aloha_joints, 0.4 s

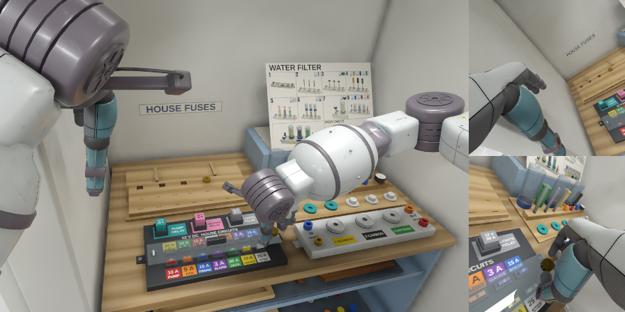R joints 114 22 -104 115 66 -114 158, 609 -34 53, 5 -3 -100, 41 -91 5, 22, tips 24 29 133, 25 88 135, 9 55 92. L joints 79 72 -14 134 68 -95 38, 575 359 410, 25 9 -96, -97 9 -24, 119, tips 22 14 152, 30 -130 154, 6 -130 154. Torso joints 453. Base. Camera 132 362 650, 75 -41 -52, -44 -90 7
[1.373, 1.250, -0.240, 2.336, 1.184, -1.656, 0.666, 1.00, 0.022, 0.014, 0.152, 0.030, -0.130, 0.154, 0.006, -0.130, 0.154, 1.992, 0.392, -1.822, 2.012, 1.149, -1.985, 2.765, 0.18, 0.024, 0.029, 0.133, 0.025, 0.088, 0.135, 0.009, 0.055, 0.092, 0.453, 0.000, 0.000, 0.000]

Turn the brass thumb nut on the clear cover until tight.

[1.370, 1.251, -0.241, 2.336, 1.183, -1.655, 0.666, 1.00, 0.022, 0.014, 0.152, 0.030, -0.130, 0.154, 0.006, -0.130, 0.154, 2.032, 0.422, -1.873, 2.075, 1.053, -1.894, 2.608, 0.18, 0.024, 0.029, 0.133, 0.025, 0.087, 0.135, 0.009, 0.054, 0.092, 0.453, 0.000, 0.000, 0.000]
